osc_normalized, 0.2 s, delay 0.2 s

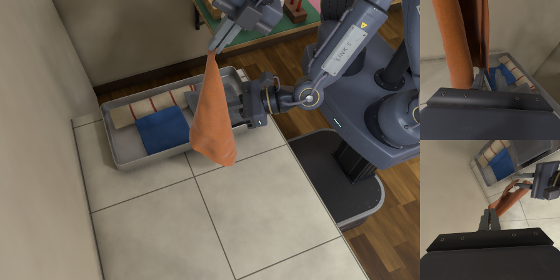R 551 15 444, 52 -13 -85, -77 36 -53, 2. L 540 -8 205, 87 -36 -34, -39 -92 0, 24. Base. Camera 730 455 874, -18 -50 -85, -93 36 -1

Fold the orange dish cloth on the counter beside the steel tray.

[0.000, 0.000, 0.000, 0.000, 0.000, 0.000, 1.00, 0.000, 0.000, 0.000, 0.000, 0.000, 0.000, 1.00, 0.000, 0.000, 0.000]
